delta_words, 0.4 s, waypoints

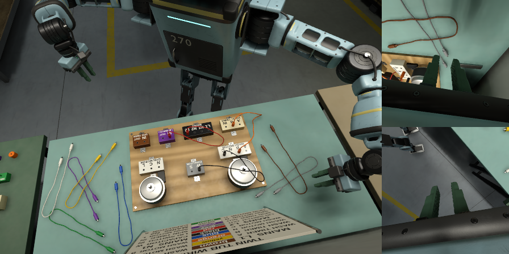R -449 678 620, 14 99 -6, -39 0 -92, 23. L 412 799 207, -43 90 1, -1 1 -100, 23. Base. Camera 916, -4 88 48, 100 5 0

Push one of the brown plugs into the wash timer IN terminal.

R right 0 L left 53 up 48 away 66 tipaway 3 cw 30 tipleft 2 B500500500
